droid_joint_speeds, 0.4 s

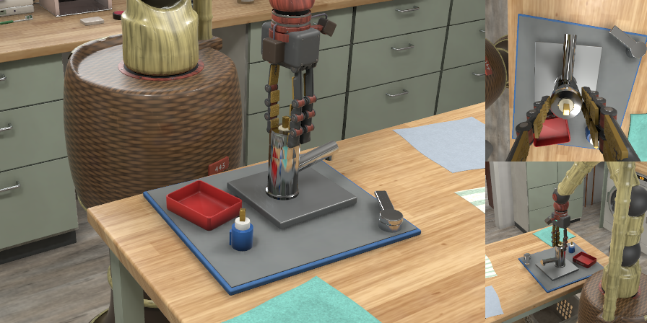R joints 13 -3 31 114 0 37 86, 443 -93 155, 1 0 -100, 99 -15 1, 52. Torso joints 253. Camera 1138 -1024 674, -58 68 -45, 76 65 2

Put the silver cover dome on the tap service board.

[-0.01, -0.09, -0.15, -0.06, 0.00, 0.30, 0.31, 0.67, 0.000]
